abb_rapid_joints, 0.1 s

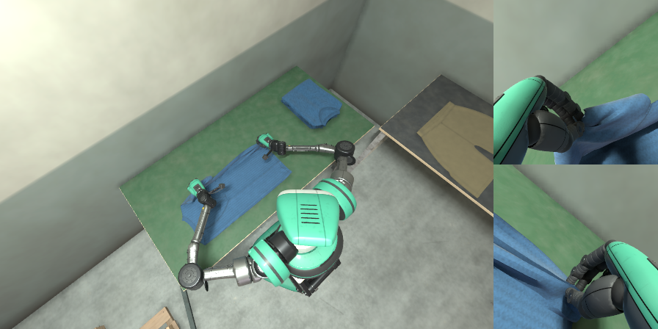R joints 66 64 -72 110 24 -50 66, 600 -248 50, 31 -1 -95, 95 0 31, 2, tips 16 42 123, 21 60 126, 4 59 125, -12 53 121, -28 55 109. L joints 103 64 -101 115 36 -55 72, 596 222 129, 31 1 -95, -95 1 -31, 0, tips 15 -46 122, 20 -58 126, 4 -55 124, -12 -51 122, -28 -53 109. Torso joints 210. Base. Camera 57 259 1366, 34 -24 -91, -65 -76 -4
T_ROB_R: MoveAbsJ [66.4,64.0,-72.0,110.3,23.6,-50.3,65.9], vmax, fine, tool0;
T_ROB_R: g_MoveTo 1.8;
T_ROB_R: Set_thumb [16.1,42.5,122.6];
T_ROB_R: Set_index [21.0,60.0,125.9];
T_ROB_R: Set_middle [4.2,58.5,125.2];
T_ROB_R: Set_ring [-12.2,52.9,121.2];
T_ROB_R: Set_little [-27.7,54.8,108.9];
T_ROB_L: MoveAbsJ [102.7,63.9,-100.9,115.4,35.9,-54.6,71.8], vmax, fine, tool0;
T_ROB_L: g_MoveTo 0.0;
T_ROB_L: Set_thumb [14.9,-45.7,122.0];
T_ROB_L: Set_index [20.3,-58.5,126.0];
T_ROB_L: Set_middle [4.1,-54.9,124.3];
T_ROB_L: Set_ring [-12.4,-50.7,121.6];
T_ROB_L: Set_little [-27.6,-53.2,109.1];
Set_torso [210.3];
Set_base [0.0,0.0,0.0];

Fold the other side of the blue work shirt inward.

T_ROB_R: MoveAbsJ [66.5,63.6,-72.0,109.7,23.7,-50.2,65.6], vmax, fine, tool0;
T_ROB_R: g_MoveTo 0.0;
T_ROB_R: Set_thumb [18.0,62.1,113.6];
T_ROB_R: Set_index [20.1,45.0,120.4];
T_ROB_R: Set_middle [4.8,51.8,122.1];
T_ROB_R: Set_ring [-12.2,52.8,121.1];
T_ROB_R: Set_little [-27.6,54.8,108.9];
T_ROB_L: MoveAbsJ [102.6,63.7,-100.8,114.9,36.0,-54.4,71.6], vmax, fine, tool0;
T_ROB_L: Set_thumb [18.1,-63.4,113.8];
T_ROB_L: Set_index [19.7,-42.4,119.9];
T_ROB_L: Set_middle [4.0,-50.2,121.9];
T_ROB_L: Set_ring [-12.4,-50.6,121.6];
T_ROB_L: Set_little [-27.5,-53.2,109.1];
Set_base [-1.3,0.0,0.0];
